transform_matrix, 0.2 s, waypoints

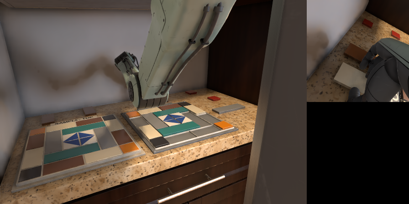R 791 -173 7, 20 0 -98, 2 -100 0, 30, tips 22 22 130, 22 91 132, 8 52 89, -13 48 80. Base. Camera -129 171 341, 88 -36 -32, -39 -92 -3
matrix: 0.980 0.022 0.200 0.791 0.022 -1.000 0.002 -0.173 0.200 0.002 -0.980 0.007; gripper: 0.030; thumb: 0.022 0.022 0.130; index: 0.022 0.091 0.132; middle: 0.008 0.052 0.089; ring: -0.013 0.048 0.080
base: 0.000 0.000 0.000

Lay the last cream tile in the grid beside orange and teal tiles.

matrix: 0.979 0.023 0.201 0.791 0.023 -1.000 0.003 -0.173 0.201 0.002 -0.980 0.005; gripper: 0.023; thumb: 0.023 0.027 0.128; index: 0.023 0.086 0.130; middle: 0.008 0.052 0.088; ring: -0.014 0.048 0.080
